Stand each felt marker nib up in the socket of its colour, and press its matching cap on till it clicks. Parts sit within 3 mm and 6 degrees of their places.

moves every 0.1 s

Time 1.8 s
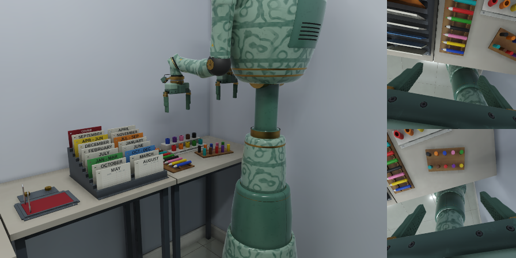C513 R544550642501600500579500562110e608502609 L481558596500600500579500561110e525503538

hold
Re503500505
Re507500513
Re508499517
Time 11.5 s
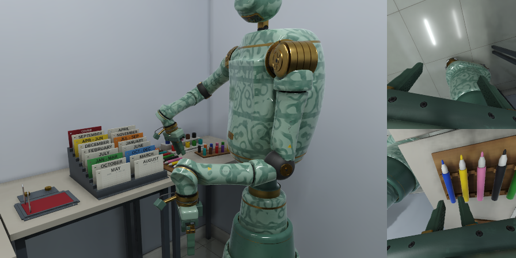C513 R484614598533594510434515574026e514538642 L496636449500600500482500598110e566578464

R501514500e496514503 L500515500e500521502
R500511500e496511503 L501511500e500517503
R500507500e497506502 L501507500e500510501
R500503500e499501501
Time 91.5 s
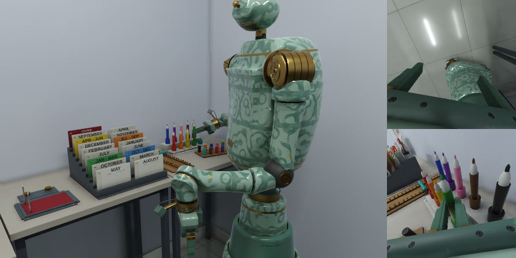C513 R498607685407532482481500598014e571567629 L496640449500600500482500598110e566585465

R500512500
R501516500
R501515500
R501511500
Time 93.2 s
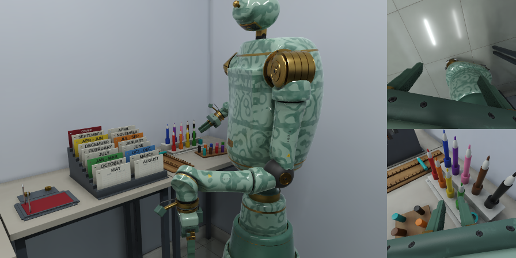C513 R508603679422561488475487596025e588560626 L496640449500600500482500598110e566585465

R481501466510497486500
R475506466511497486500e504500495
R474508468511498486500e497502500
R472508470510498486500e490503507
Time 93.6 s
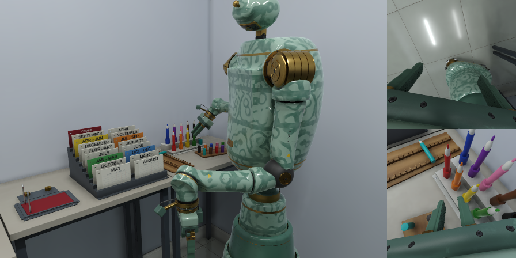C513 R497606665437578497468478592025e591560623 L496640449500600500482500598110e566585465

R471508471510497485500e483504513
R470509472510497485500e475505516
R469509475510498485500e467506518
R468509477510498485500e459507519
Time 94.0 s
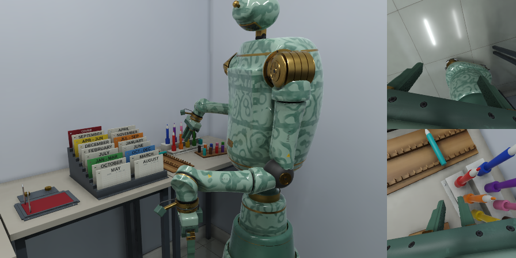C513 R484610653456589507458472587025e580562630 L496640449500600500482500598110e566585465

R466508478511498485500e452507518
R465508480510498485500e445505516
R465508482510498485500e440505511
R464508483510498485500e437506503
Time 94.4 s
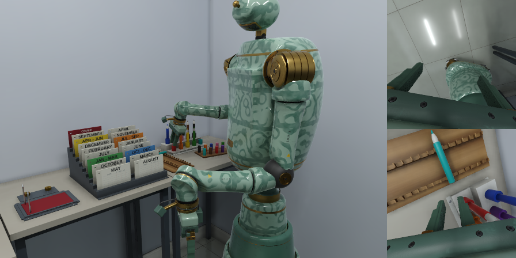C513 R468614644476595521449469580025e557565636 L496640449500600500482500598110e566585465

R464508483510498485500e437507493
R467508484510498486500
R470509485510497486500
R478510489509497488500
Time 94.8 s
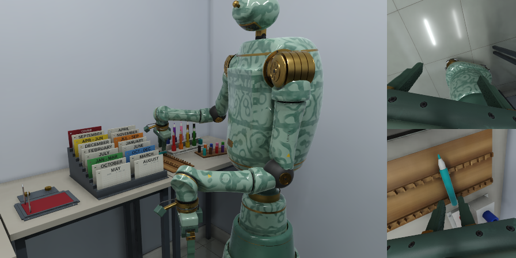C513 R455618638496593536440469574025e531568630 L496640449500600500482500598110e566585465

R487509493506498491500
R495505496503499496500
R499501499
hold
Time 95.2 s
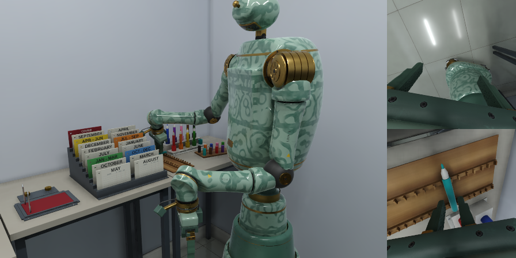C513 R453620637501592540437469571025e523568625 L496640449500600500482500598110e566585465

hold
R497499498
R494501496
R494508499
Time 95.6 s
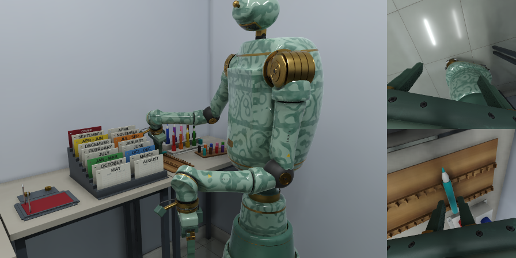C513 R451621636501592540437469571025e522568625 L496640449500600500482500598110e566585465

R495514502
R497514504
R498511503
R499507502
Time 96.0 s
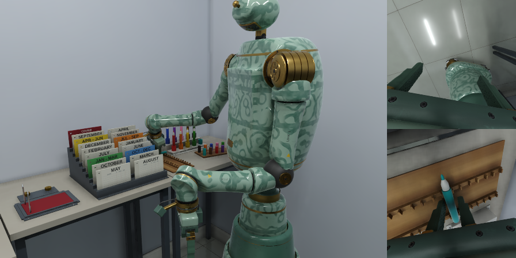C513 R450626637501592540437470572025e521568624 L496640449500600500482500598110e566585465

hold
R500500500
R500500500
R500500500500501500474
hold
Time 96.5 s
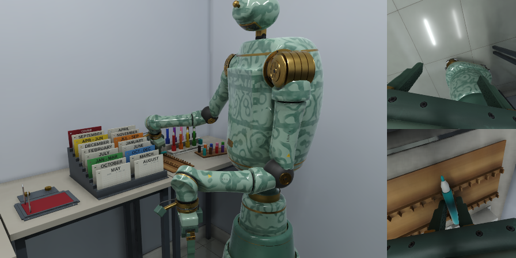C513 R449627637501592540438469572015e520568624 L496640449500600500482500598110e566585465

R500500500500500500500
hold
R502495499499500502500
R503486498497501506500
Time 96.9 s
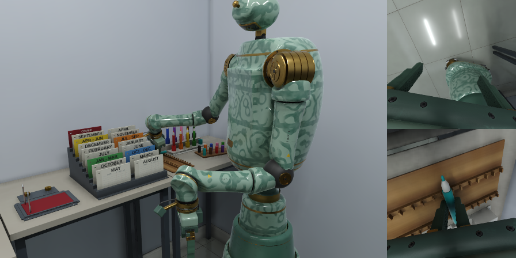C513 R450625637499592539438469572014e521568624 L495640449500600500482500598110e566585465

R508478499495503510500
R516473503493504514500
R523474508491504516500
R528478513491505516500
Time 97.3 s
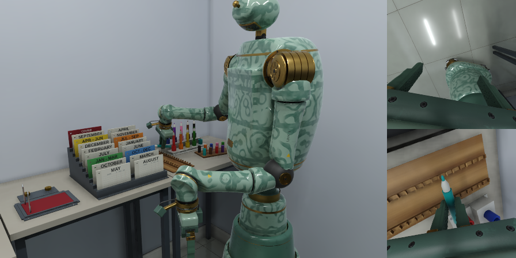C513 R457615639480594529450465579014e536566633 L496640449500600500482500598110e566585465

R531482516491505516500e559491516
R533486517491504516500e562493506
R534488518491504517500
R533489521492505517500
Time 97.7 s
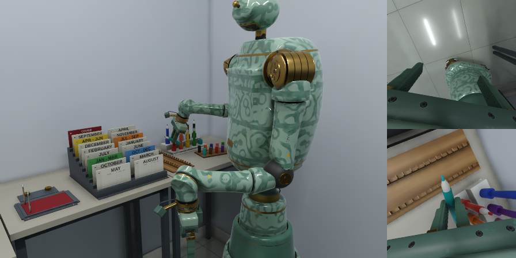C513 R471608646459590518464466587014e563563637 L496640449500600500482500598110e566585465

R533490523492505517500
R533490525492505517500
R532490527492505517500e545491479
R531491529491504517500e537490481
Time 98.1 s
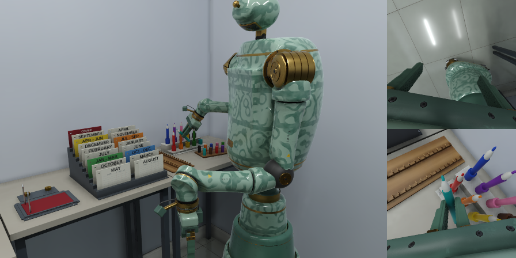C513 R485604657439579510478471593014e585559630 L496640449500600500482500598110e566585465

R530492531491504517500
R529492532492505517500
R527493533492505517500e514498487
R526493534492505517500e505506486
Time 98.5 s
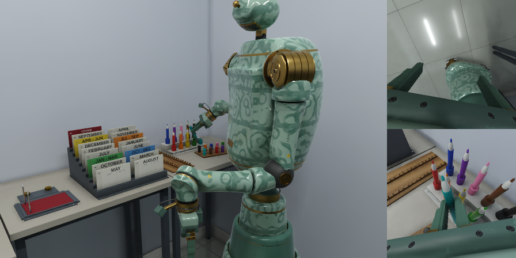C513 R497601672422562506491480598014e596555624 L496640449500600500482500598110e566585465

R524494535492505517500e496513488
R524496535492505517500
R521499535491504517500
R516503533491504517500
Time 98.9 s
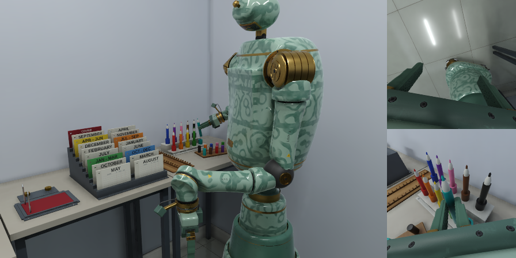C513 R507600687409541505501492600014e592561621 L496640449500600500482500598110e566585465

R509506527492504515500
R502508517494504512500
R498506508496503508500
R499503502
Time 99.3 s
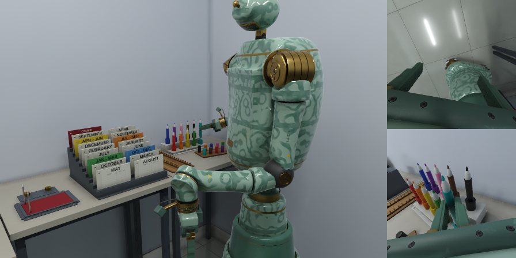C513 R508602693404526507507500600014e582565624 L496640449500600500482500598110e566585465

hold
hold
R499505500
R499509501
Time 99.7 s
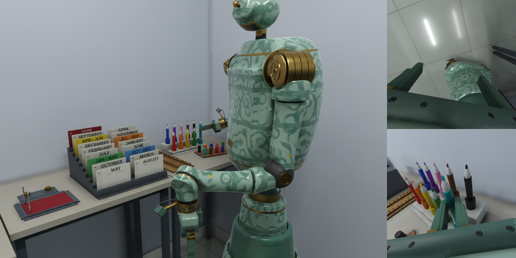C513 R508604693404527506507500600014e581566624 L496640449500600500482500598110e566585465

R499509501
R500509501
R501512500
R500516500
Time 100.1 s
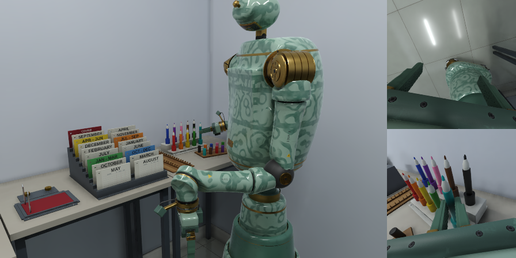C513 R508609694404526506507500600014e578567625 L496640449500600500482500598110e566585465

R500515500
R500512500
R500506500
hold
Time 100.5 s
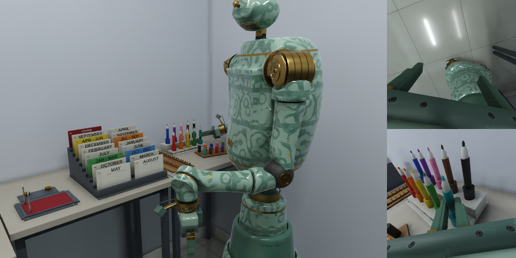C513 R508613694404526506507500600014e574568626 L496640449500600500482500598110e566585465

hold
R501499500500500500513
R502499500500500499500
R506497499500500496500
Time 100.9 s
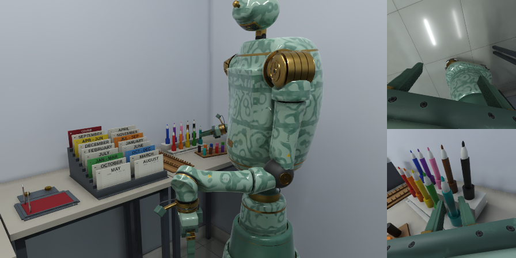C513 R508613694404528506507500600027e575568626 L496640449500600500482500598110e566585465

R512495497499500492500
R517494492499499488500
R520494486499499485500
R517496479499499483500
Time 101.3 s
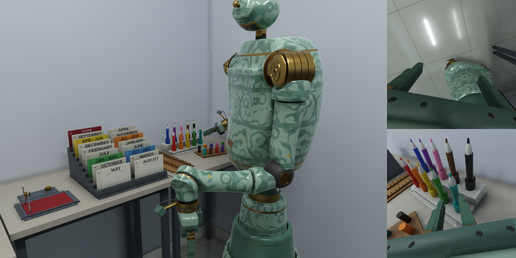C513 R516611690412546505506500600027e587563623 L496640449500600500482500598110e566585465

R514498473499499483500
R511500470499499484500e533474494
R509502469499498483500e528472498
R508503469499498483500e520480496
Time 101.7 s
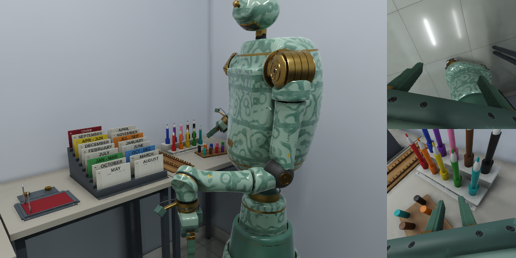C513 R520611677426568504505500600027e601552620 L496640449500600500481500598110e566585465

R507503470499498483500e513490493
R506504472499499483500e508494495
R505506476499499484500e504496498
R504508484499499487500e499502499
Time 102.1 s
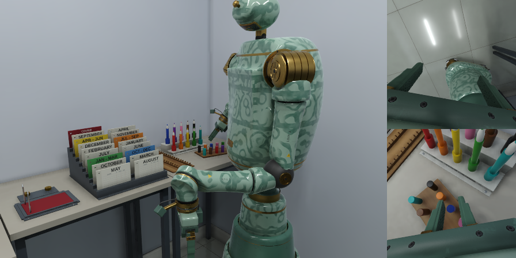C513 R523613665445583502503500600027e606549618 L496640449500600500482500598110e566585465

R503508491499499489500e495508499
R501505496
R500501499500500498500
hold
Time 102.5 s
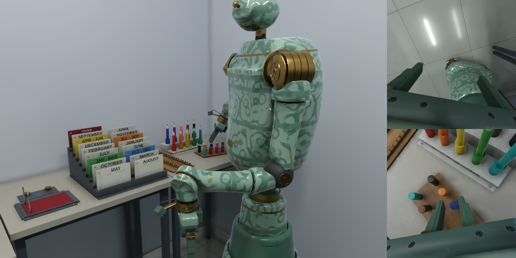C513 R523615664451587501503500600027e604551617 L496640449500600500482500598110e566585465

hold
R500512501500501500500
R500523502
R499522501500501501500
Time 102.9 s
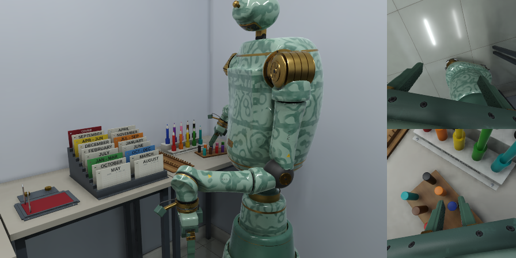C513 R523621664451587502504500600027e603554617 L496640449500600500482500598110e566585465

R500514501
R501508500
hold
hold
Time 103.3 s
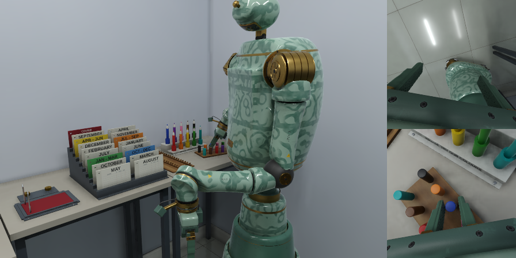C513 R524624664451587502504500600027e601556616 L496640449500600500482500598110e566585465

R500500500500500500472
R500500500
hold
hold
R500498500
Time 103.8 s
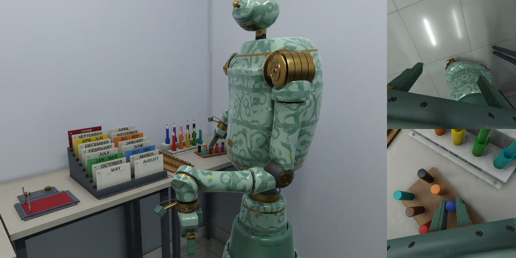C513 R524624664451587502504500600017e601556616 L496640449500600500482500598110e566585465

R500489500
R499478500e506491503
R493468500e505489507
R486462501e499495508
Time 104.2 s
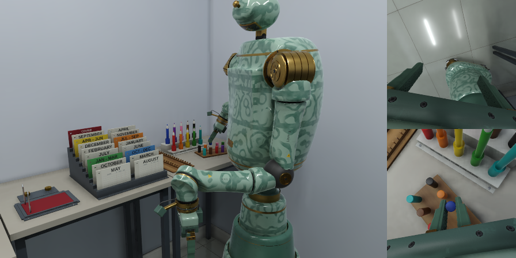C513 R521614665451587502504500600017e603553617 L496640449500600500482500598110e566585465

R475464502e492498515
R465468503e485497525
R459473504500501500500e479495531
R456476504e475495533
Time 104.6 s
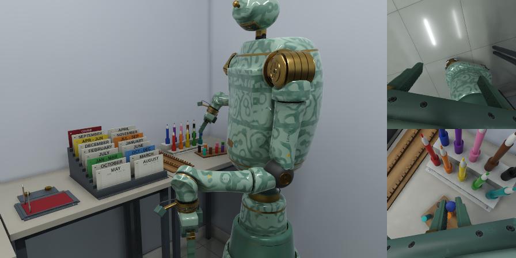C513 R506600666451587503505500600017e597551627 L496640449500600500482500598110e566585465

R455478503e471496532
R454479504e467495531
R454480505e464494530
R454482504
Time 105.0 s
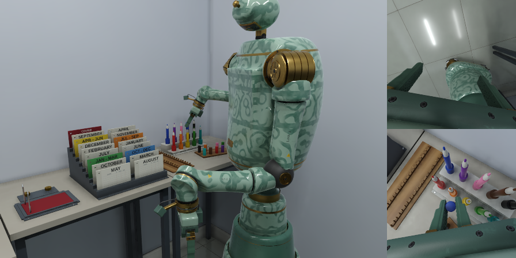C513 R486592668451587503505500600017e583548641 L496640449500600500482500598110e566585465

R454482504
R454481504500501500500
R456483505
R460487505
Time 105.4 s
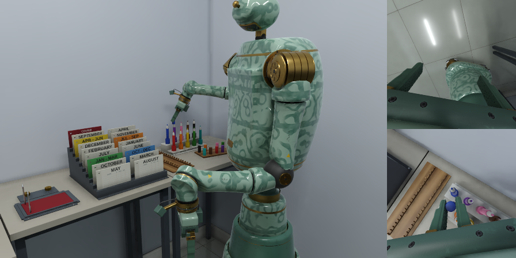C513 R466585669451587503506500600017e565543651 L496640449500600500482500598110e566586465

R470493505500500501500
R480498505
R490500503
hold
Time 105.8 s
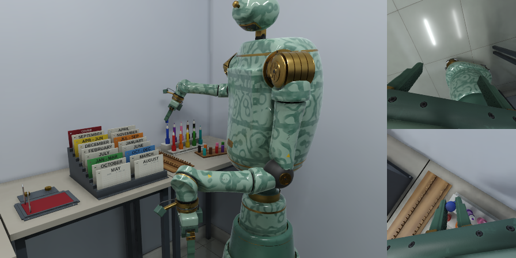C513 R458584671451587503506500600017e556540654 L496640449500600500482500598110e566586465

hold
hold
R500505499
R500511499
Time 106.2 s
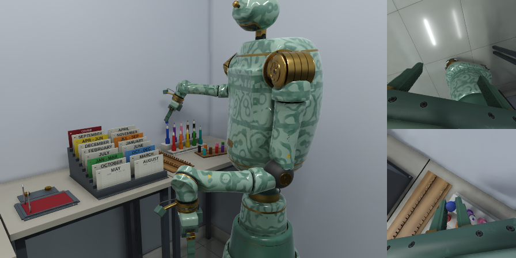C513 R458585671451587503506500600017e556540654 L496640449500600500482500598110e566586465

R501514500
R501516500
R500517500500500499500
R500517500
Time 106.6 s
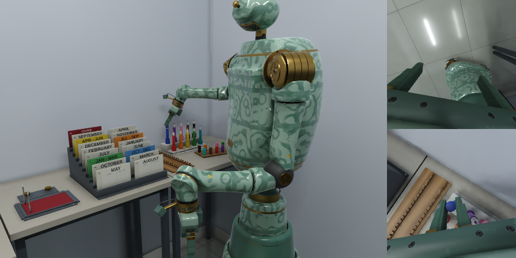C513 R458592671451587503506500600017e556542653 L496640449500600500482500598110e566586465

R501515500500500499500
R502517500499500498500
R501517500
hold
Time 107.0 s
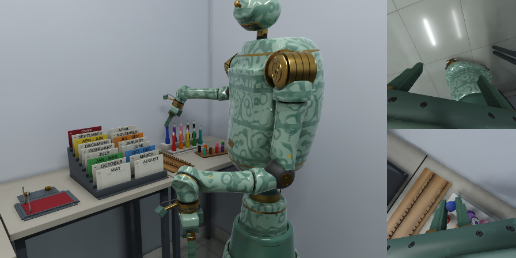C513 R458592671451587503506500600017e555543653 L496640449500600501482499598110e566585465

hold
hold
R501510501499500498500
R501504501499500499500
